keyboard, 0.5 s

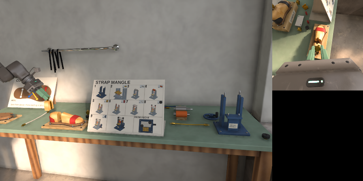R -541 276 1004, 62 79 3, 5 -1 -100, 19. Base. Camera 458, -1 25 97, 100 5 0

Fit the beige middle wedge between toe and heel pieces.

> d40 f9 w3 q1 l1 x18
